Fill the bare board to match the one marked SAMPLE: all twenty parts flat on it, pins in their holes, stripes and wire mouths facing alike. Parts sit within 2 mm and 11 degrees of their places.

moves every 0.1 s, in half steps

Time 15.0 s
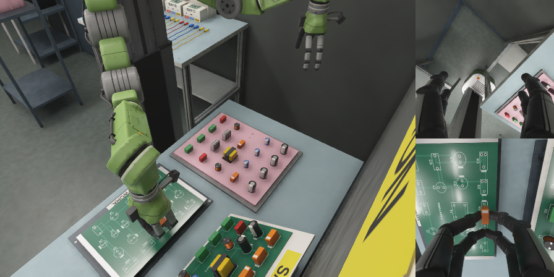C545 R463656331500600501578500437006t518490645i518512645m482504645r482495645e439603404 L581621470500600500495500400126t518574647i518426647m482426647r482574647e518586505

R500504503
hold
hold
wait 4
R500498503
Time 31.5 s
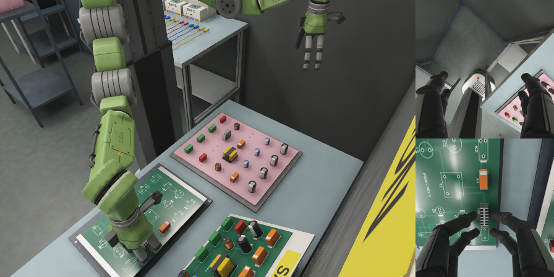C545 R453660320500600500577500437023t518480646i518519647m482518647r482482646e437599396 L581621470500600500495500400126t518574647i518426647m482426647r482574647e518586505

R501468504m500501500
R513464526
R527472552
R540482575
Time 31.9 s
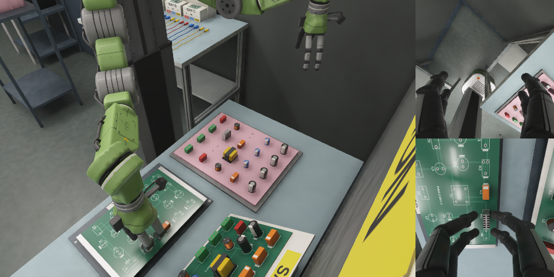C545 R457654327500600499577499437022t518481647i518519647m482518647r482481646e437601400 L581621470500600500495500400126t518574647i518426647m482426647r482574647e518586505

R548488589
R552496596
R552498596
R552500594
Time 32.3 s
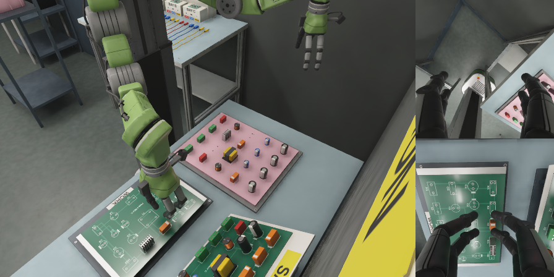C545 R468653347500600499577499437022t518481647i518519647m482518647r482481646e438607415 L581621471500600500495500400126t518574647i518426647m482426647r482574647e518586505

R552500594
R551502595
R551500595
R552500596
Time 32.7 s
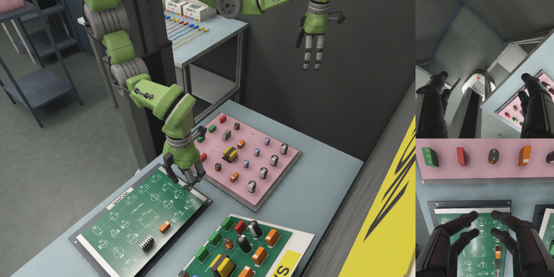C545 R480653367500600499577499437022t518481647i518519647m482518647r482481646e438611428 L581621470500600500495500400126t518574647i518426647m482426647r482574647e518586505

R552500594
R552500594
R551500595
R551500595
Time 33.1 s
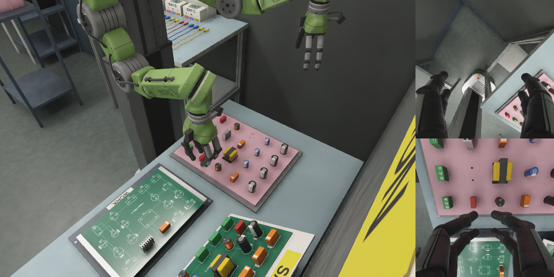C545 R491653387500600499577500437022t518481647i518519647m482518647r482481646e436613436 L581621470500600500495500400126t518574647i518426647m482426647r482574647e518586505

R549500594
R551500592
R551500592
R545500583
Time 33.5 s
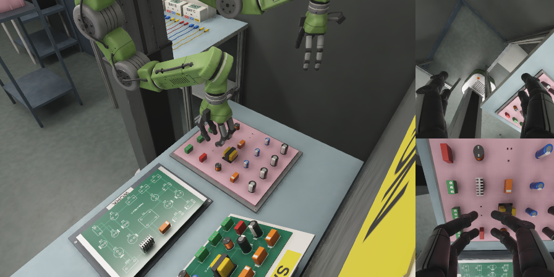C545 R502653407500600499577500437022t518481647i518519647m482518647r482481646e436614441 L581621471500600500495500400126t518574647i518426647m482426647r482574647e518586505

R537502569
R524508546
R511516523
R503512509
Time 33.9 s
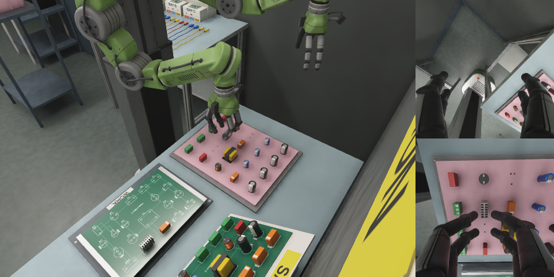C545 R507656415500600499577500437022t518481647i518519647m482518647r482481646e438614442 L581621471500600500495500400126t518574647i518426647m482426647r482574647e518586505

hold
hold
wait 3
R497500500
hold
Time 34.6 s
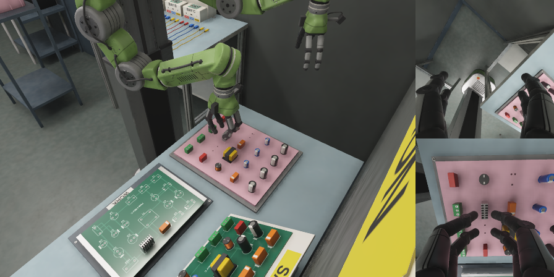C545 R507656415500600500577500437022t518481647i518519647m482518647r482481646e438615442 L581621471500600500495500400126t518574647i518426647m482426647r482574647e518586505

hold
R497512500
R497524500
R497526500
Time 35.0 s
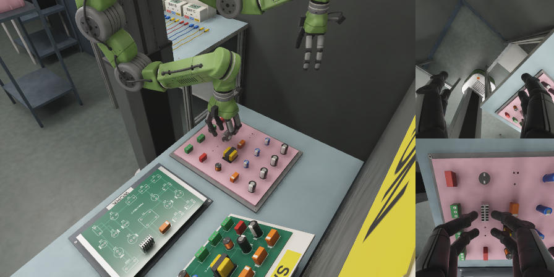C545 R507659415500600500577500437022t518481647i518519647m482518647r482481646e437615442 L581621471500600500495500400126t518574647i518426647m482426647r482574647e518586505

R499522501
R499512501
hold
hold
Rt500503500i500496500m500497500r500503500
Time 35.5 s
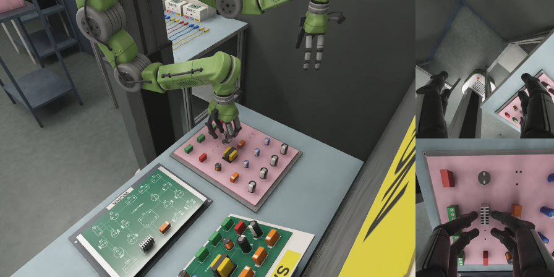C545 R507662415500600500577500437022t518481647i518519647m482518647r482481646e436616443 L581621471500600500495500400126t518574647i518426647m482426647r482574647e518586505

R497500500t500505500i500494500m500495500r500505500
Rt500505500m500495500
Rt500505500i500494500m500495500r500505500
Rt500505500i500494500m500495500r500505500
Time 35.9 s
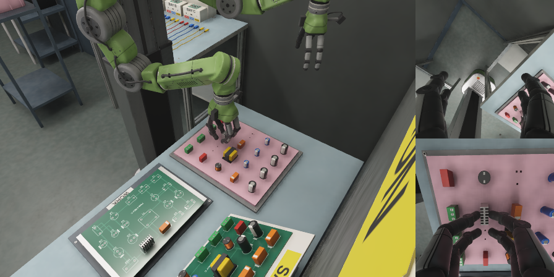C545 R507662415500600500577500437012t518486647i518514647m482513647r482487647e436616443 L581621471500600500495500400126t518574647i518426647m482426647r482574647e518586505

R499498501500498500500t500501500i500499499m500495500r500505500
Rt500500499m500495500r500505500
Rm500495500r500505500
Rm500495500r500505500
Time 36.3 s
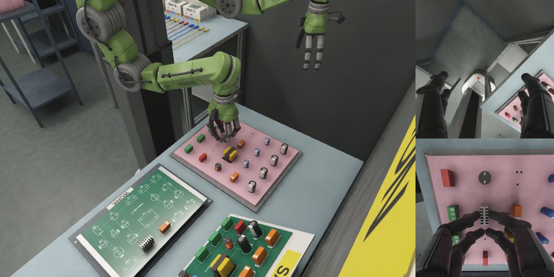C545 R507662415500600500578500437012t518486647i518514647m482508647r482492647e436616443 L581621471500600500495500400126t518574647i518426647m482426647r482574647e518586505

Rt500507497i500490496m500491496r500508496
Rt500520491i500472486m500474484r500525485
Rt500531482i500458472m500461469r500539470
Rt500533479i500455467m500459465r500541465
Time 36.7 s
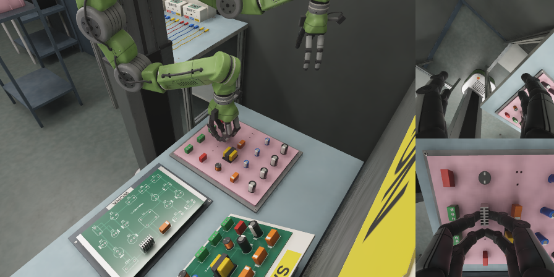C545 R507662415500600500578500437007t518489646i518512646m482504645r482495645e436616443 L581621471500600500495500400126t518574647i518426647m482426647r482574647e518586505

R497496500r500541466
R497480500
R496460498r500540467
R489446483
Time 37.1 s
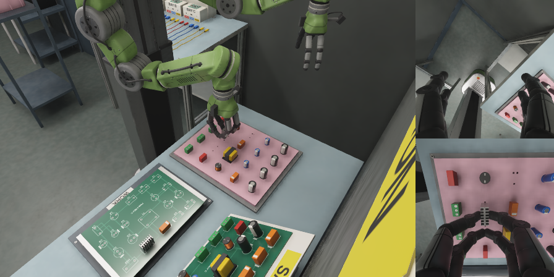C545 R506656414500600500578500438007t518489645i518512646m482504645r482495645e437615442 L581621471500600500495500400126t518574647i518426647m482426647r482574647e518586505

R477442464
R462456439
R449474419
R443488408
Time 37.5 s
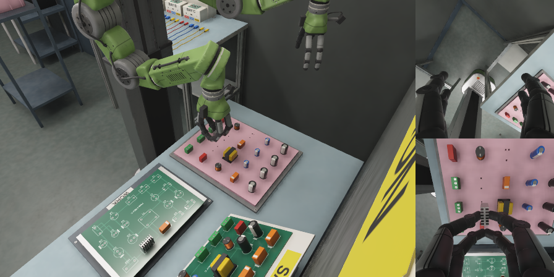C545 R498648400501600500578500437007t518489645i518512646m482504645r482495645e437612440 L581621471500600500495500400126t518574647i518426647m482426647r482574647e518586505

R444496405
R442500406
R442500406
R442498406
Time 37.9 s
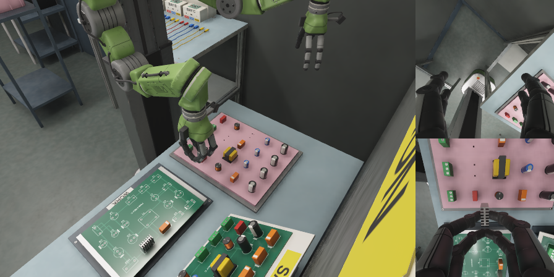C545 R486648380501600501578500437007t518489645i518512646m482504645r482495645e437610435 L581621470500600500495500400126t518574647i518426647m482426647r482574647e518586505

R442498406
R442500406
R442500406
R442498406499502501500
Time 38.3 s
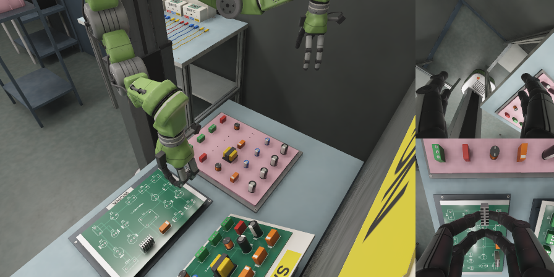C545 R474648359500600501578500437007t518489645i518512646m482504645r482495645e438609425 L581621470500600500495500400126t518574647i518426647m482426647r482574647e518586505

R443498408
R443498408
R443498408
R442498406
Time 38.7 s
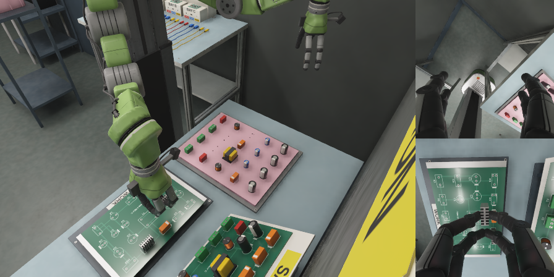C545 R462648339500600501578501437007t518489645i518512646m482504645r482495645e438605411 L581621470500600500495500400126t518574647i518426647m482426647r482574647e518586505

R442498406
R443498408
R445500409
R449502413
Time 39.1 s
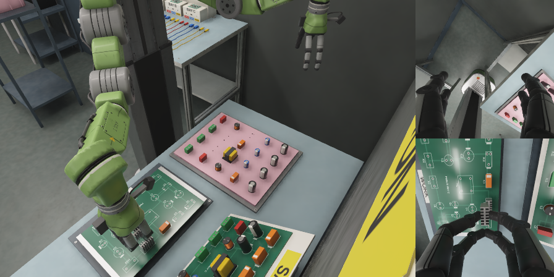C545 R450648319500600501578501437007t518489645i518512646m482504645r482495645e436598395 L581621470500600500495500400126t518574647i518426647m482426647r482574647e518586505

R454508425
R469522450
R484534474
R495538491
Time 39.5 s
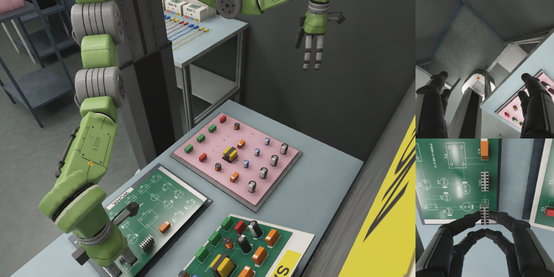C545 R444654309500600501577501437007t518489645i518512646m482504645r482495645e434591385 L581621470500600500495500400126t518574647i518426647m482426647r482574647e518586505

R500534500
R503518503
R501504504
R500498503
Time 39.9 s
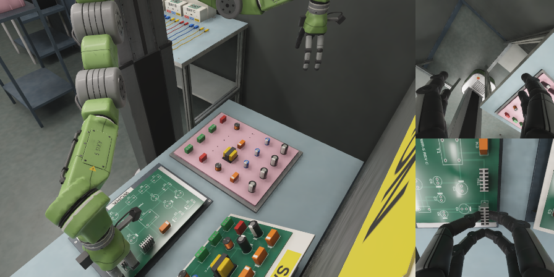C545 R444658309500600500577500437007t518489645i518512646m482504645r482495645e434591385 L581621470500600500495500400126t518574647i518426647m482426647r482574647e518586505

hold
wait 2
R501498504
R503496506
hold
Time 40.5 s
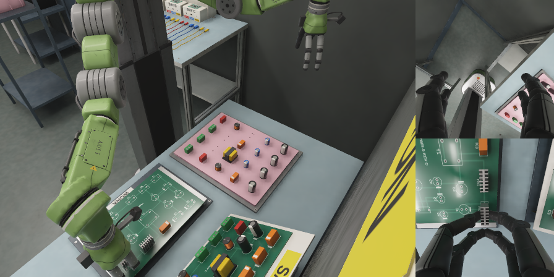C545 R444658309500600500577500437007t518489645i518512646m482504645r482495645e434592386 L581621470500600500495500400126t518574647i518426647m482426647r482574647e518586505

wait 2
R500500503
R500502503
R498504504
R498506504500502500500
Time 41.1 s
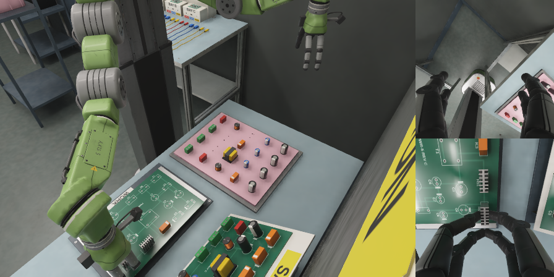C545 R444659309500600500578500437007t518489645i518512646m482504645r482495645e434592386 L581621470500600500495500400126t518574647i518426647m482426647r482574647e518586505

R500508503
R500506503
R500504503
hold
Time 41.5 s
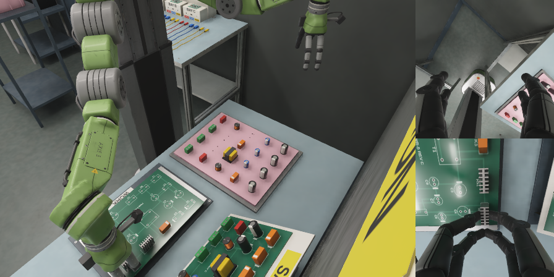C545 R444661309500600500577500436007t518489645i518512646m482504645r482495645e434592386 L581621470500600500495500400126t518574647i518426647m482426647r482574647e518586505

hold
Rt500524487i500464477m500467477r500533477
Rt500509496i500486494m500487494r500512494
Rt500499500i500500501m500500501r500500501
Rt500499500i500501500m500501500r500499500
Rt500499500i500501500m500501500r500499500
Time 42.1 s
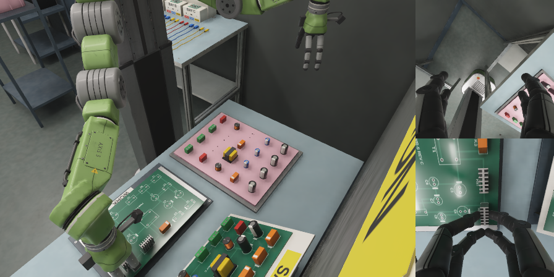C545 R444661309500600500577500436011t518487646i518514647m482507646r482493646e434592386 L581621470500600500495500400126t518574647i518426647m482426647r482574647e518586505

Rt500499500i500502500m500501499r500499499
Rt500495500i500504500m500506500r500494500
Rt500493500i500505500m500510500r500491500
Rt500495501r500491501
Rt500499501i500501500m500507501
